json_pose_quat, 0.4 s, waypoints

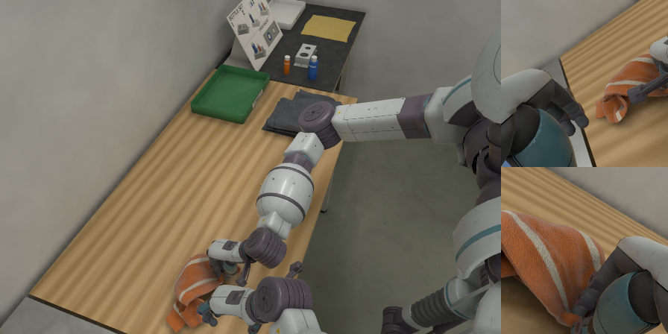R 646 26 25, 8 -3 -100, 92 -38 9, 0, tips 21 44 154, 30 66 155, 6 63 156. L 547 241 187, 0 -1 -100, -99 14 0, 71, tips 22 -13 153, 30 -104 155, 6 -104 154. Base. Camera 398 674 1136, 17 -69 -70, -97 -24 0
{"right": {"position": [0.646, 0.026, 0.025], "rotation": [0.034, 0.829, 0.557, 0.026], "gripper": 0.000, "thumb": [0.021, 0.044, 0.154], "index": [0.030, 0.066, 0.155], "middle": [0.006, 0.063, 0.156]}, "left": {"position": [0.547, 0.241, 0.187], "rotation": [0.000, 0.658, -0.753, 0.003], "gripper": 0.071, "thumb": [0.022, -0.013, 0.153], "index": [0.030, -0.104, 0.155], "middle": [0.006, -0.104, 0.154]}, "base": [0.000, 0.000, 0.000]}

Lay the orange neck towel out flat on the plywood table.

{"right": {"position": [0.639, 0.024, 0.054], "rotation": [0.033, 0.824, 0.564, 0.027], "thumb": [0.024, 0.073, 0.143], "index": [0.029, 0.048, 0.148], "middle": [0.007, 0.053, 0.150]}, "left": {"thumb": [0.022, -0.012, 0.154]}}
